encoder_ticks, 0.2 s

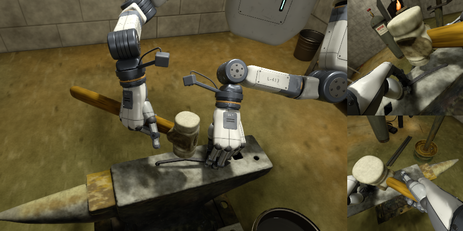R joints 46 34 -44 82 64 -77 41, 486 -106 65, -40 42 -82, 91 5 -42, 0, tips 65 96 78, 21 33 76, 5 30 63, -12 29 57, -27 33 62. L joints 31 12 -59 97 -11 -94 90, 472 34 18, 19 -7 -98, -84 -53 -13, 4, tips 15 -36 124, 24 -55 125, 7 -55 125, -10 -43 56, -22 -42 51. Torso joints 487. Camera 850 93 539, -64 -29 -71, -47 88 6
2574,2431,1544,2983,2776,1169,2513,0,65,96,78,21,33,76,5,30,63,-12,29,57,-27,33,62,2403,2190,1371,3150,1918,984,3072,4,15,-36,124,24,-55,125,7,-55,125,-10,-43,56,-22,-42,51,487

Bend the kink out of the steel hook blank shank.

2545,2415,1493,2972,2685,1195,2528,0,64,96,79,22,31,66,6,33,57,-12,32,51,-27,34,59,2403,2189,1371,3148,1919,985,3072,0,18,-56,117,21,-44,121,6,-46,121,-10,-44,56,-21,-42,51,487
